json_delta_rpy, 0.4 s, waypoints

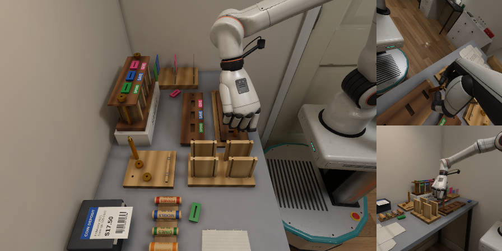R 508 140 102, 8 -17 -98, -43 88 -19, 11, tips 25 44 155, 25 90 157, 9 62 105, -14 57 94, -30 55 85. Base. Camera 610 645 620, 9 -67 -73, -100 -9 -3

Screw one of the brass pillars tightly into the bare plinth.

{"arm": {"position": {"x": 0.0, "y": -0.2, "z": 0.3}, "rotation": {"roll": -0.5, "pitch": 0.0, "yaw": -0.5}, "grip": 0.02, "thumb": {"thumb_x": -1.0, "thumb_y": 5.0, "thumb_z": 0.0}, "index": {"index_x": 1.0, "index_y": -8.3, "index_z": 0.1}, "middle": {"middle_x": 0.0, "middle_y": 0.1, "middle_z": 0.2}, "ring": {"ring_x": 0.0, "ring_y": 0.0, "ring_z": -0.4}, "little": {"little_x": -0.5, "little_y": 0.3, "little_z": -0.2}}, "base": {"forward": 0.1, "left": 0.0, "turn_left": 0.0}}
